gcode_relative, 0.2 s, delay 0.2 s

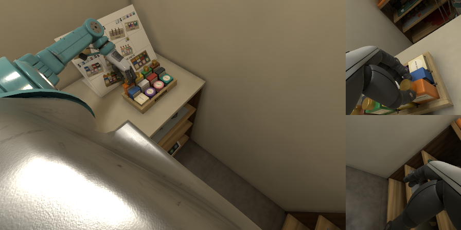R 138 -321 735, 0 0 -100, 88 -48 0, 96, tips 15 -12 123, 21 106 124, 4 106 125. L 330 530 969, 0 0 -100, -28 96 0, 17, tips 15 -31 124, 24 -62 125, 6 -63 125. Base. Head 40 58. Camera 85 44 1474, 40 34 -85, 65 -76 0

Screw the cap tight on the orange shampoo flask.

T2 G91 G1 X0.1 Y-0.3 Z-0.2 A0.4 B0.3 C18.8 S20.5
T2 M100 (thumb) 0.4 3.1 0.3
T2 M100 (index) 0.4 -3.3 0.2
T2 M100 (middle) 0.1 -2.2 0.2
